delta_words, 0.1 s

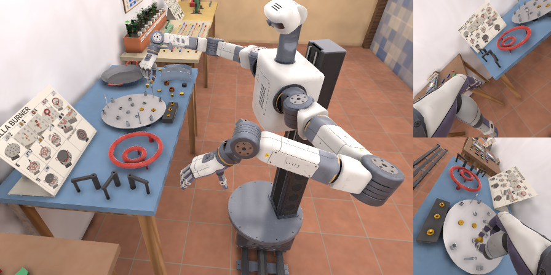R -306 658 1322, 0 100 0, -48 0 -88, 3, tips 15 34 124, 16 60 125, 6 45 62, -10 42 56, -22 41 51. L -7 597 526, 0 100 0, 98 0 -20, 96, tips 15 12 123, 21 -106 124, 4 -106 125, -13 -107 122, -28 -104 102. Base. Camera 819, 0 63 78, 100 1 0

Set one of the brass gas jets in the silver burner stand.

R left 29 down 24 near 46 ccw 4 close 3t501513496i502488496m500500500r500500500l500500500 L right 0 B500500500
